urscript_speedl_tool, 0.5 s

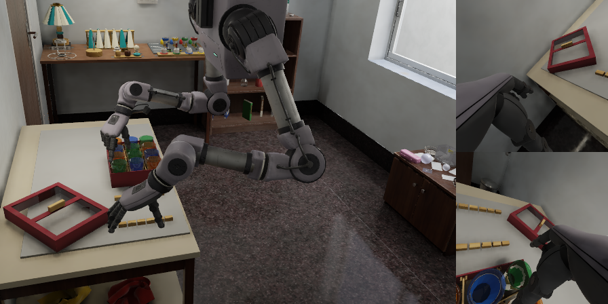R -357 724 1388, 2 100 -1, -46 0 -89, 69, tips 15 -12 123, 25 101 126, 5 44 76, -11 40 66, -27 38 59. L -192 669 895, 0 100 0, 100 0 2, 96, tips 15 12 123, 26 -105 124, 5 -106 125, -16 -106 122, -40 -102 103. Base. Camera 862, 3 45 89, 100 -6 0

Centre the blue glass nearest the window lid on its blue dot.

speedl(in_tool([0.041, -0.053, 0.001, 0.00, -0.02, 0.15]), a=5) # right
rq_move(123) # right
set_thumb([0.000, 0.029, 0.000]) # right
set_index([-0.003, -0.034, 0.000]) # right
set_middle([0.000, 0.000, 0.000]) # right
set_ring([0.000, 0.000, 0.000]) # right
set_little([0.000, 0.000, 0.000]) # right
speedl(in_tool([0.000, 0.000, 0.000, 0.00, 0.00, 0.00]), a=5) # left
rq_move(0) # left
set_thumb([0.000, 0.000, 0.000]) # left
set_index([0.000, 0.000, 0.000]) # left
set_middle([0.000, 0.000, 0.000]) # left
set_ring([0.000, 0.000, 0.000]) # left
set_little([0.000, 0.000, 0.000]) # left
set_base([0.000, 0.000, 0.000])
